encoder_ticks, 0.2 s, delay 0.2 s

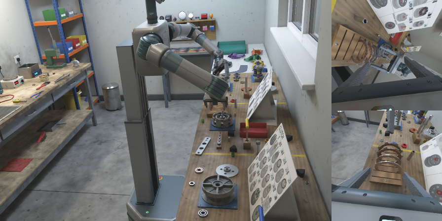R joints 65 21 -114 111 -143 27 23, 404 131 85, -1 71 -70, 100 1 0, 121. L joints 55 77 -90 117 136 -33 34, 436 246 212, 10 -84 -53, 60 -38 71, 128. Torso joints 918. Base. Camera 544 -1889 953, -22 89 -40, 98 20 -10
2788,2286,752,3309,424,2352,2310,121,2679,2926,1024,3375,3601,1667,2434,128,918,0,0,2048

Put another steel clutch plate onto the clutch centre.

2787,2288,753,3310,424,2354,2310,121,2746,2916,890,3305,3556,1645,2817,128,917,0,0,2048
